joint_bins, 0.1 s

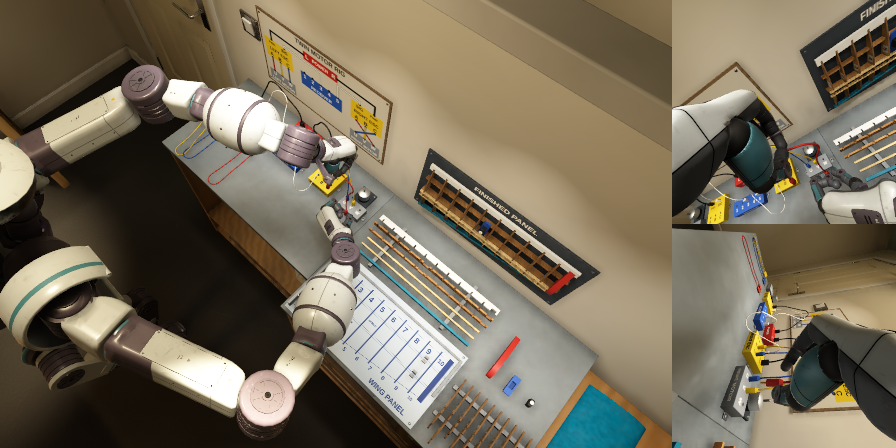R joints 100 74 -96 97 165 -25 -142, 768 -365 122, 75 18 -63, -2 97 25, 14, tips 22 34 153, 23 82 155, 8 54 93. L joints 121 -10 -85 67 59 -87 76, 773 -346 332, 0 0 -100, -100 -1 0, 0, tips 24 -50 134, 28 -66 136, 8 -56 78. Torso joints 470. Base. Camera 286 -821 1421, 30 31 -90, 70 -71 -1

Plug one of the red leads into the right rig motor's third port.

123 126 134 125 124 127 131 31 128 128 128 128 128 128 128 128 128 128 128 128 128 128 128 128 0 128 128 128 128 128 128 128 128 128 127 128 128 128
